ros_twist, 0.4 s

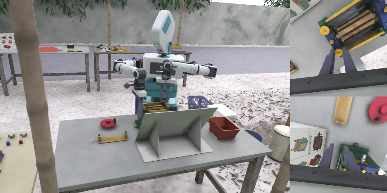R 600 -139 157, 0 0 -100, -91 -42 0, 32. L 393 20 173, 0 0 -100, -2 -100 0, 24. Base. Camera 1764 -42 748, -93 -5 -37, -7 100 5

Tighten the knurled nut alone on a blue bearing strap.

right_twist: {linear: {x: 0.000, y: 0.000, z: 0.000}, angular: {x: 0.00, y: 0.00, z: 0.00}}
right_gripper: {position: 0.031}
left_twist: {linear: {x: -0.001, y: 0.000, z: 0.006}, angular: {x: 0.00, y: 0.00, z: 0.14}}
left_gripper: {position: 0.039}
cmd_vel: {linear: {x: 0.000, y: 0.000}, angular: {z: 0.000}}
